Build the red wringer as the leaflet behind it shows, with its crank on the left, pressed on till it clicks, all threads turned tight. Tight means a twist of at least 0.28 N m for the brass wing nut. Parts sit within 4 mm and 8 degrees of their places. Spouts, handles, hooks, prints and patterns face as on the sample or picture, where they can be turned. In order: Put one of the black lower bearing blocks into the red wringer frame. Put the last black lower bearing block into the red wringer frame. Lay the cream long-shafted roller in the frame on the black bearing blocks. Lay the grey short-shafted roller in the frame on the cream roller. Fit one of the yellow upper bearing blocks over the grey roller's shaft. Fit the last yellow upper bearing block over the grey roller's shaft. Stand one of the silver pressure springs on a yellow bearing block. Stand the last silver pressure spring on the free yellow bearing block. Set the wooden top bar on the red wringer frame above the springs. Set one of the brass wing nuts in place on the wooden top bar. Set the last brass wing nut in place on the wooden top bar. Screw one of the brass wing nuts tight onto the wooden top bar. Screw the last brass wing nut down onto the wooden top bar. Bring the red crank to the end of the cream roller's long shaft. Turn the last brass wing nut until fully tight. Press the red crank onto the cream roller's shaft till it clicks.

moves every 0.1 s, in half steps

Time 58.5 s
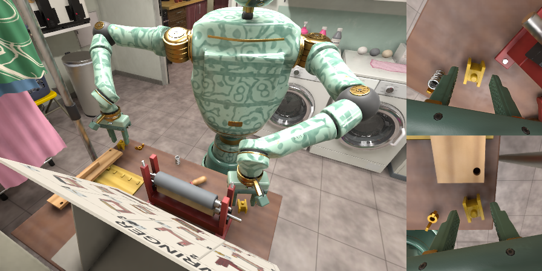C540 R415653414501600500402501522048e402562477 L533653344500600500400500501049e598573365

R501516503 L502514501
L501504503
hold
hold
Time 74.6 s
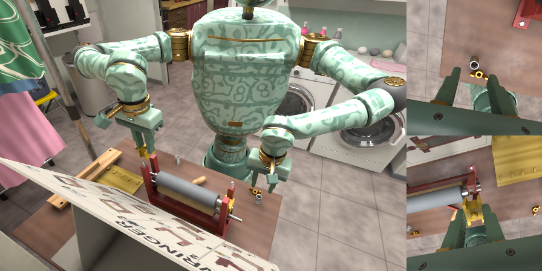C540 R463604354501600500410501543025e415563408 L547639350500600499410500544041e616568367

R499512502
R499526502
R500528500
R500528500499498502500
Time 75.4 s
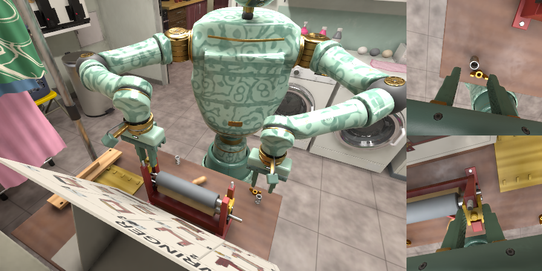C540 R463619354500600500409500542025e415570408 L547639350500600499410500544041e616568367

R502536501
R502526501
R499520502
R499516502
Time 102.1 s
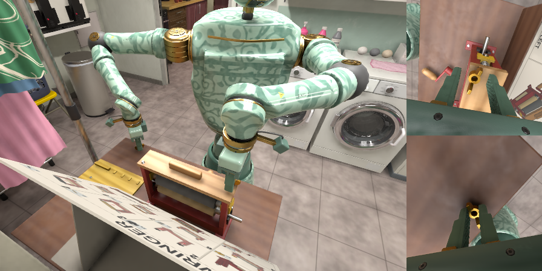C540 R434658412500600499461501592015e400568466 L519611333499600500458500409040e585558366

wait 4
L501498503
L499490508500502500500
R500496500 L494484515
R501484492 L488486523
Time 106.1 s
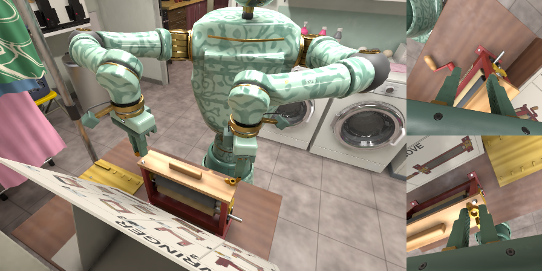C540 R461602349500600500421500561015e417553407 L525609341499600500494499400040e594552366

L496500464501494498500
L472498469499494497500
L455498483500492500500
L451498503499492502500
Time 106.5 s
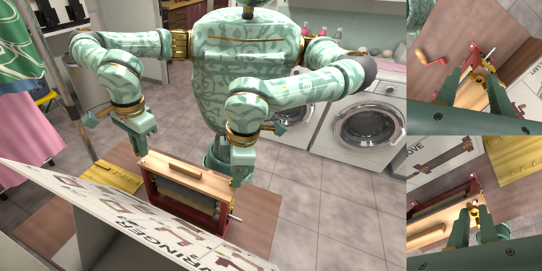C540 R461602349500600500421500561015e417553407 L520609335500600501500501400040e585554367

L457500521499494502500
L477500534498494499500e491484505
L501498539500494500500
Re503490499 L524498536499494502500
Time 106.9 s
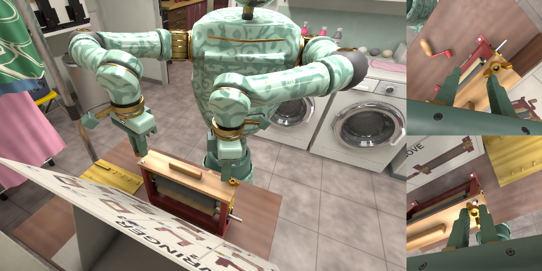C540 R461603349500600500421500561015e417553407 L515609341500600500504500400040e583551368

L543498522499494502500
L547500502502494501500
L542500483503494499500
L522500468501492498500
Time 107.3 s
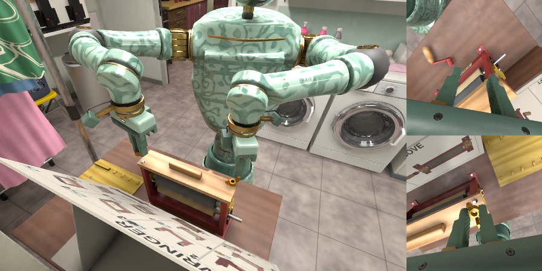C540 R461602349500600500421500561015e417552407 L522609343499600500508500400040e592550367

L499500461501492498500
L474500468500494500500
L461500479498494499500
L470500490
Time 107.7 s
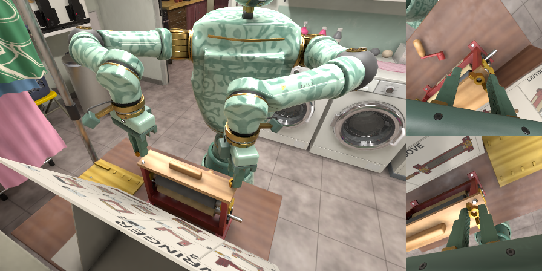C540 R461602349500600500421500561015e417552407 L520609335500600500514501401040e585552367

hold
L498498499499500502500
L502498501
R502500501 L498498504
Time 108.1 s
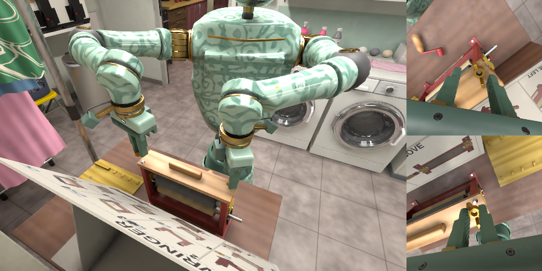C540 R461602349500600500421500561015e417552407 L518609335499600500515500401040e583552367

R499510502502500501500 L483498510
R497518501 L469498517
R497526501 L475500529
R499528502 L493500538
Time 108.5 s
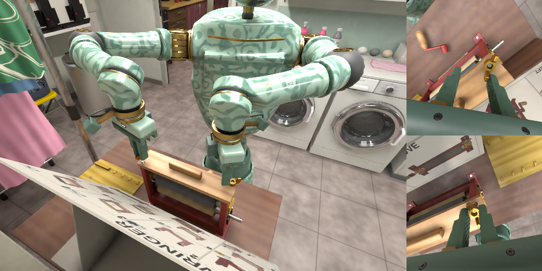C540 R460606349500600501421500561015e417553407 L514609338500600500515500401040e580552368

R501522503500500500500 L517500537
R502514501500504500500 L535498530
R502506501500526500500 L544500514
R502506501502550501500 L544500499
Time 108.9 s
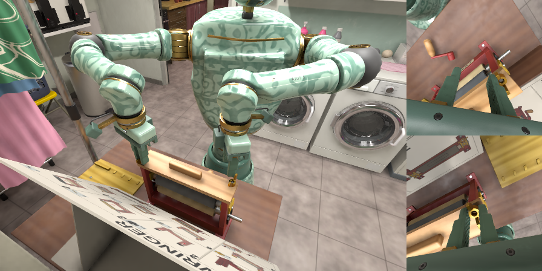C540 R460609349500600501426500568015e417555407 L519609344499600500515500401040e589550367

R502506501502576501500 L529500493
R502506501502596501500
R502506501502604501500
R502506501502606501500
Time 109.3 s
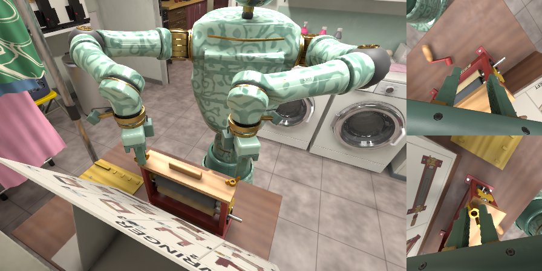C540 R460609349501600500474500597015e417551407 L523609343499600500515500401040e592550367

R502506501502588501500
R502506501502564501500e504482500 Le498500499
R502504501503536499500
hold
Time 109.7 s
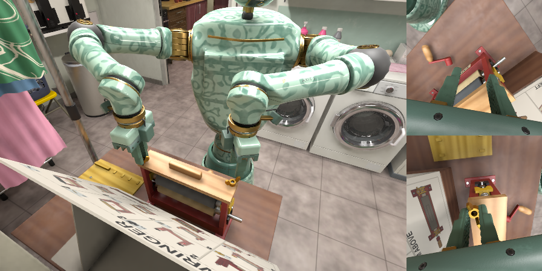C540 R460609349501600500533500595015e418548408 L523610343499600500515500401040e592550367

hold
hold
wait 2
L501500498
hold
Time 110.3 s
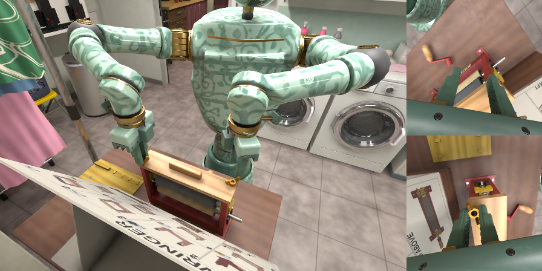C540 R460609349501600500533500594015e418548408 L523610343499600500515500401040e592550367

hold
L507500488
L512500477
L507500473
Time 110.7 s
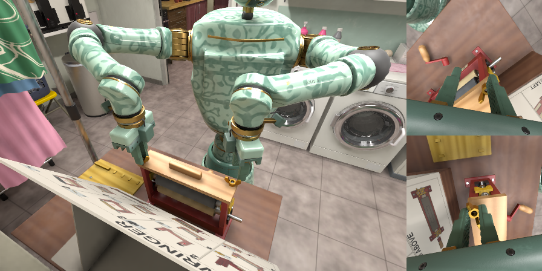C540 R460609349501600500533500594015e418548408 L524610341499600500515500401040e592551366

L500500474
L498500484
hold
L500500489
hold
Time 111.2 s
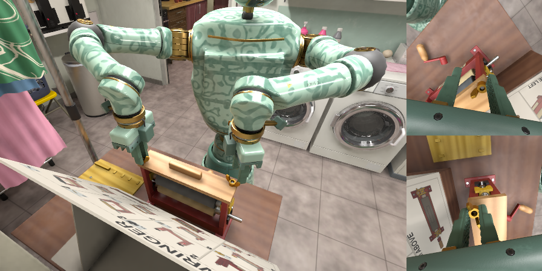C540 R460609349501600500533500594015e418548408 L524609338499600501515501401039e591551367

hold
R502504501502500501525
L502492494
L503484499497502501500
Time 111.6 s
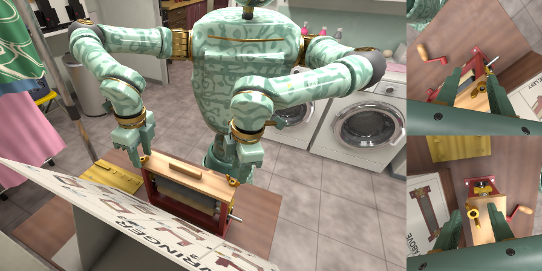C540 R461610349501600500533500594040e418548408 L524609339500600502515502401039e591551367

L501478498497518501500
R500500500 L496476498497538501500
L490478494497556501500
R498498499 L481484488497570503500
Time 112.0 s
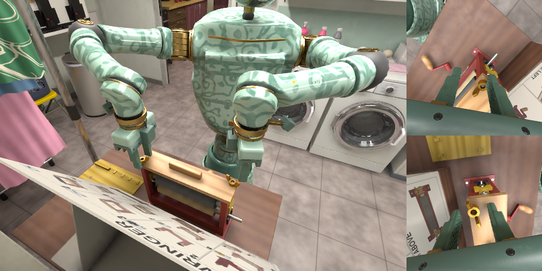C540 R461610349501600501533499594040e418548407 L525607338500600502496502400040e591552366

R500492496 L479494487497578501500
R506486490497500501500 L488500488497576501500
R517486479 L493500486497576501500
R521492470 L492504488498572499500
